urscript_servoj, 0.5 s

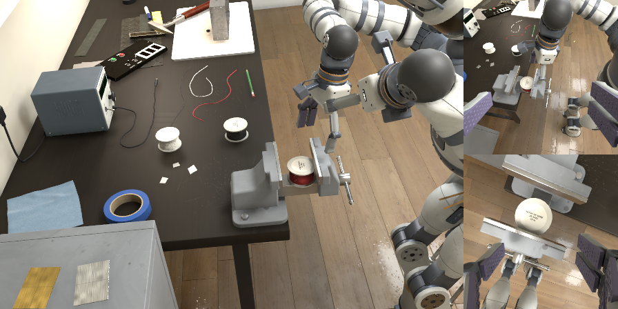R joints 129 12 97 105 -82 -95 -108, 367 20 916, 21 2 -98, 36 -93 6, 95. L joints 150 72 99 98 147 92 -29, 322 223 1137, 12 -77 -63, -98 -17 3, 120. Torso joints 386. Camera 527 970 1639, 3 -78 -62, -99 4 -10
servoj([2.2473, 0.2064, 1.6915, 1.8267, -1.4397, -1.6631, -1.8796]) # right
rq_move(53) # right
servoj([2.6168, 1.2636, 1.7327, 1.7092, 2.5624, 1.6026, -0.5107]) # left
rq_move(0) # left
set_torso([0.386])

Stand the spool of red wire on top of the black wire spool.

servoj([2.2459, 0.1460, 1.6352, 1.7649, -1.6242, -1.5866, -1.6631]) # right
servoj([2.6224, 1.2614, 1.7363, 1.7057, 2.5636, 1.6059, -0.5073]) # left
set_torso([0.385])
